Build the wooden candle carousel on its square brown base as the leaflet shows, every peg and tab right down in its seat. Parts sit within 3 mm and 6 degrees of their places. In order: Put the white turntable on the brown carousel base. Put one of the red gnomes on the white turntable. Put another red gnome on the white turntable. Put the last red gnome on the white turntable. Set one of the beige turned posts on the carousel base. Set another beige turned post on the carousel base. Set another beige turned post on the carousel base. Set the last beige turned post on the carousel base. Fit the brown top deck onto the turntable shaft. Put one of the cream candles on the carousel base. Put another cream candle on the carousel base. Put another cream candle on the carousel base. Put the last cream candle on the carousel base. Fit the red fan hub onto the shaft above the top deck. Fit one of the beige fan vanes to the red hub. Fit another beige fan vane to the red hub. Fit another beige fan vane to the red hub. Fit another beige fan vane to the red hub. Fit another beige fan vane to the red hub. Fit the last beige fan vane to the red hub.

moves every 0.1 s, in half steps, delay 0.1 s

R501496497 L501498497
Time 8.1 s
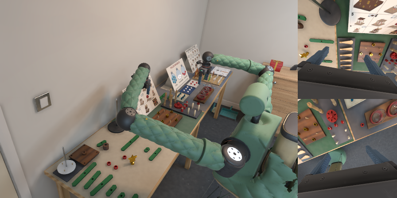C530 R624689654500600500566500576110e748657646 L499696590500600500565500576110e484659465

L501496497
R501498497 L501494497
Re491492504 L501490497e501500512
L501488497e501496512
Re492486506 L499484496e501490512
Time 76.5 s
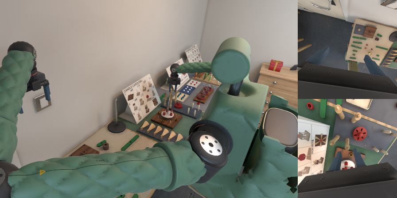C530 R564721661500600500600500499036e669630598 L390624433500600500552500586110e429598315

hold
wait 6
R501510497
R501528497
R501538497
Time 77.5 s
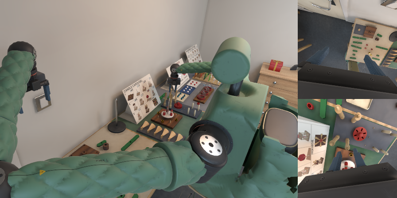C530 R564723661500600500600500499036e669631599 L390624433500600500552500586110e429598316

R501538497
R501534497
R501528497
R501522497
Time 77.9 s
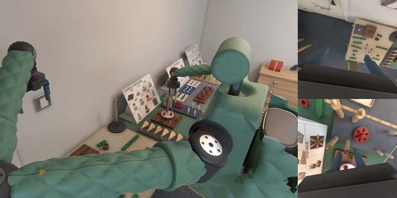C530 R564730661500600500600500499036e667632599 L390624433500600500552500586110e429598316

R501516497
hold
R502500499
R502496499
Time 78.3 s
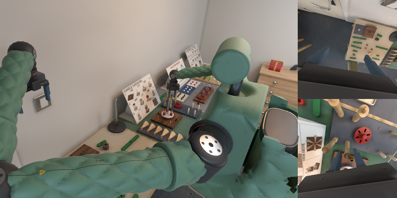C530 R564734661500600500600500499036e666633600 L390624433500600500552500586110e429598315

R501496497500500500464
hold
hold
hold
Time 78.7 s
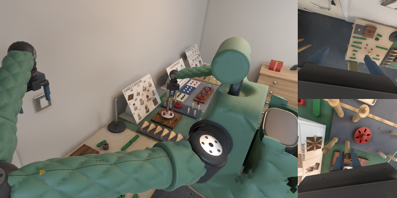C530 R564734661500600500600500499018e666633600 L390624433500600500552500586110e429598316

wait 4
R502488499
R502480499
R501474497
R501472497
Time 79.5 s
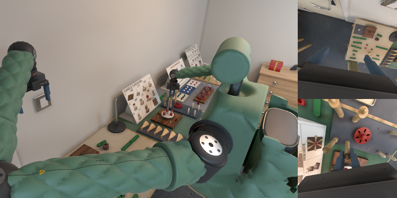C530 R564733661500600500600500499018e666633600 L390624433500600500552500586110e429598316

R501460497
R501448497
R499442496500502500500
R499444491500504500500
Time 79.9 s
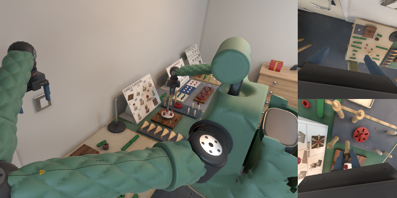C530 R564726661500600500600500499018e668631599 L390624433500600500552500586110e429598315

R493452483500510500500
R488458472500516500500
R480456460500524500500
R475450449500530500500
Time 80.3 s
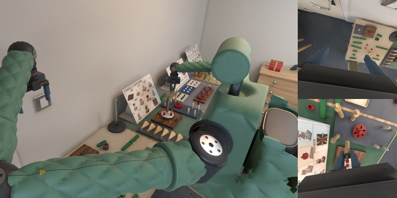C530 R563717658500600500600500493018e670629598 L390624433500600500552500586110e429598315

R472452442500534500500
R472458442500532500500
R474464448500530500500
R477472453498526501500
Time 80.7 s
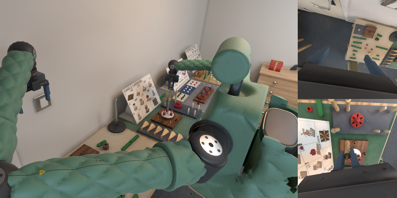C530 R557708648500600501596500471018e671628597 L390624433500600500552500586110e429598316

R480482460498522501500
R484488467500518500500
R489494474500516500500
R491500477500512500500
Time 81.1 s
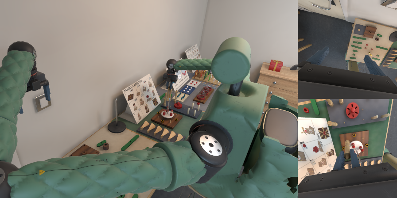C530 R553704640500600500589500455018e671628598 L390624433500600500552500586110e429598316

R492512481500508500500
R494528487
R498544494500502500500e476510512
R501556497e476512512
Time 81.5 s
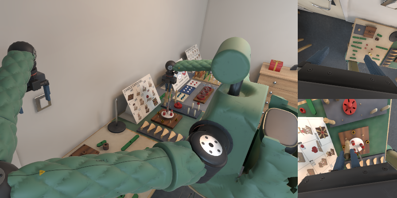C530 R551707636500600500586500449018e670629598 L390624433500600500552500586110e429598316

R503554498e475510513
R502546496
R501530497
R501522494
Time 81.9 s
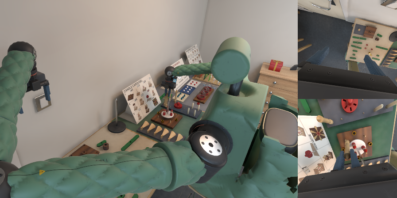C530 R551719636500600500586500449018e667630599 L390624433500600500552500586110e429598316

R501510497
hold
hold
hold
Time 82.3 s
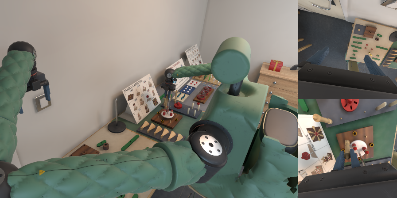C530 R551722636500600500586500449018e667630599 L390624433500600500552500586110e429598316

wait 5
R491504501
R485514506
R486518505
R496518501
R502514499
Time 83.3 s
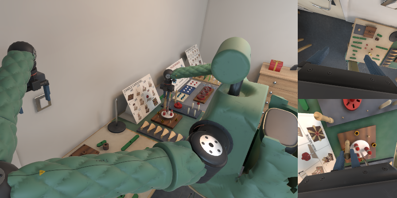C530 R549725638500600500586500449018e664632601 L390624433500600500552500586110e429598316

R503512498
R502510496
R501512497
R501514497
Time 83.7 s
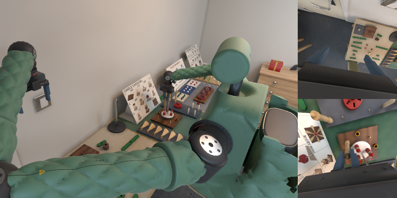C530 R549728638500600500586500449018e664633601 L390624433500600500552500586110e429598316

R501514497
R501514497
R501514497
R502508496
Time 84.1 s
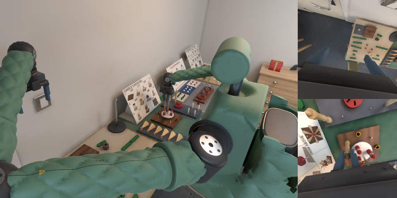C530 R549732638500600500586500449018e662634601 L390624433500600500552500586110e429598316

hold
hold
hold
R501502497499500498514
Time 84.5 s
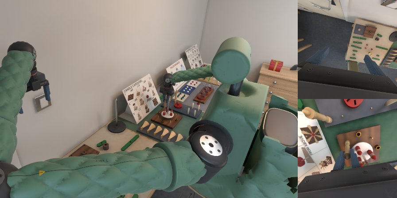C530 R549733638500600501586500449018e662634601 L390624433500600500552500586110e429598316

hold
hold
hold
hold
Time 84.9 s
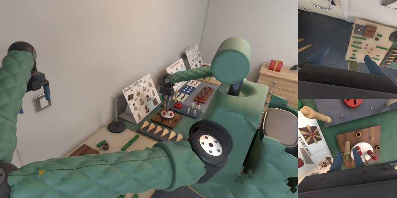C530 R549734638501600500586499449032e662634601 L390624433500600500552500586110e429598316

hold
hold
hold
R502496499
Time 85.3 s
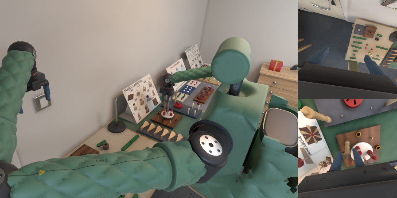C530 R549734637501600500586499449032e662634601 L390624433500600500552500586110e429598315

hold
hold
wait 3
R502476496
R501458497
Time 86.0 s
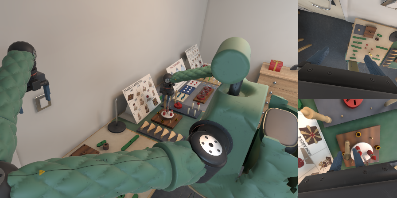C530 R549734638501600500586499449032e662634601 L390624433500600500552500586110e429598316

R502444499
R502444499
R501450502500498500500
R502462506500494500504
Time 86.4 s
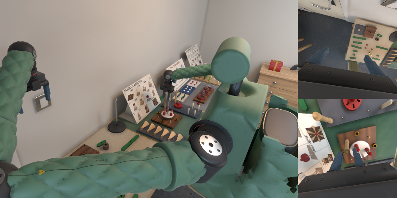C530 R549725638501600500586500449032e665632600 L390624433500600500552500586110e429598316

R502472513500486500500
R502476520500480500500
R503476529500474500500
R505474538500470500500
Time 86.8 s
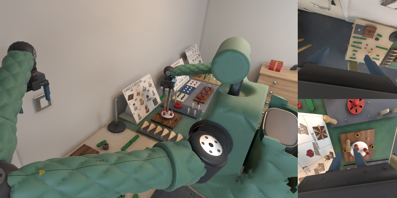C530 R549718641500600500590500457036e665631600 L390624433500600500552500586110e429598316

R506474544500466500500
R507474549500462500500
R505476550501462502500
R504478551501462502500
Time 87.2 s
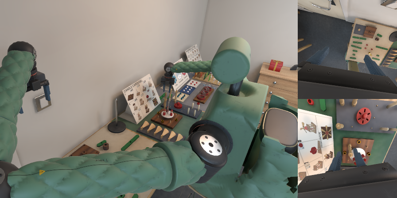C530 R550714650501600499598499479036e664631601 L390624433500600500552500586110e429598316

R505482545502466499500
R505486543502468499500
R505490535502472499500
R504494531501476502500
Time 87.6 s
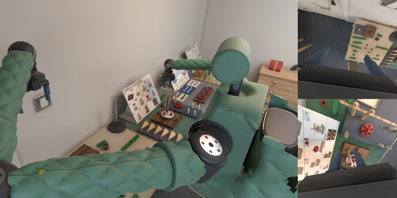C530 R551711660500600500600500505036e661631602 L390624433500600500552500586110e429598316

R503498525501480502500
R504502519500484500500
R502508513500486500500
R502516513502488499500
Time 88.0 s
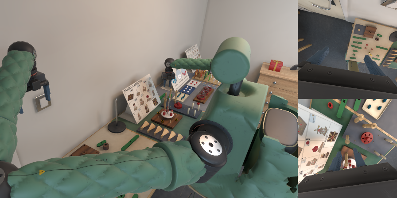C530 R552711666500600500598500520036e659632602 L390624433500600500552500586110e429598315

R503526508
R501534502
R502530499
R501522497e482504505
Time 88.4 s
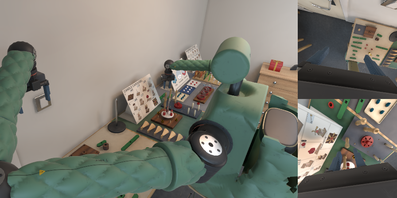C530 R552717668500600500597500525036e657634603 L390624433500600500552500586110e429598315

hold
R501498497
hold
hold
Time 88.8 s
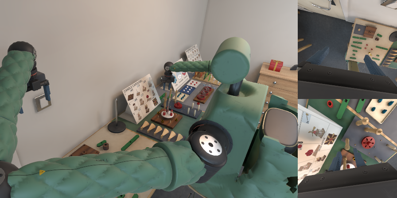C530 R552720669500600500597500525036e657634603 L390624433500600500552500586110e429598315

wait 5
R501512497
R501528497
R501538497
R501538497
